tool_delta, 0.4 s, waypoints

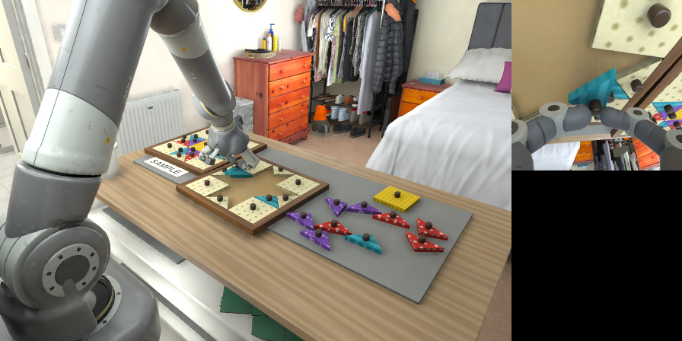R -57 456 972, 15 85 51, -84 -16 52, 8, tips 0 -18 158, 30 114 165, 0 14 160, -30 115 165. Base. Camera 533, 0 44 90, 100 1 0

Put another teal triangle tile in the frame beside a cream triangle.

R574493459507500510492t500502499i500500500m500497499r500500500 B500500500
